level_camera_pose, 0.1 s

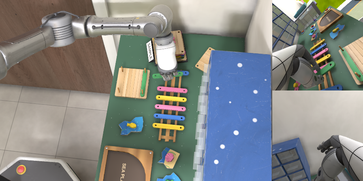R -61 951 100, 58 63 53, 76 -17 -63, 104, tips 9 -10 133, 25 112 135, 7 113 135, -11 113 131. L 23 1279 657, 14 99 2, -9 -1 100, 4, tips 16 -35 134, 17 -63 135, 7 -48 71, -11 -45 61. Base. Camera 1348, -7 90 42, 100 7 0
R485738275558563553576483437104t500500500i500500500m500500500r500500500 L506820414514599502491499600004t500500500i500500500m500500500r500500500 B500500500

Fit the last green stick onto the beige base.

L499820414513599504474500596000t500492498i501508498m500500498r500499499
